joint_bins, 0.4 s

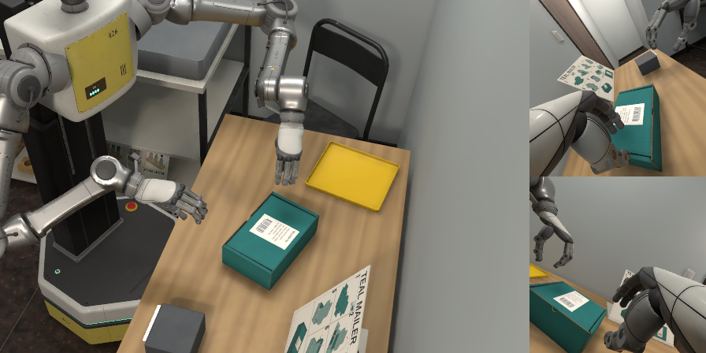R joints 12 45 -48 138 -19 -59 68, 524 -133 946, 53 27 -81, 81 15 57, 50, tips 13 18 134, 25 84 135, 6 84 135, -12 85 131. L joints 56 60 -62 117 69 -46 14, 620 134 929, 1 -10 -100, -57 82 -9, 35, tips 14 -25 134, 25 -76 135, 7 -76 135, -11 -77 131. Torso joints 718. Base. Camera 1197 -904 2137, -36 60 -72, 83 56 5

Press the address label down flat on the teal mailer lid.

129 128 128 128 129 127 128 122 128 128 128 128 128 128 128 128 128 128 128 128 110 166 144 145 128 151 148 116 127 133 128 128 123 128 128 123 128 128 123 128 127 128 128 128
